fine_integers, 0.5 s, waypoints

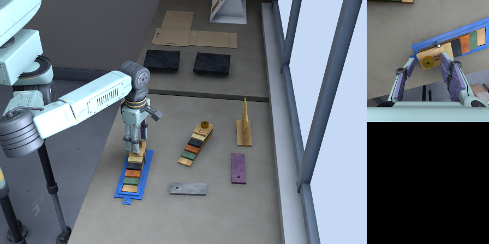R 559 -9 76, 0 0 -100, -25 -97 0, 58. Base. Camera 885 -1007 971, -14 77 -62, 98 19 2
55906,-922,7635,-31167,3945,-6,5832,0,0,0

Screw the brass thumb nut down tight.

55424,-984,14955,-30588,3876,-4453,5842,-2,-1,0
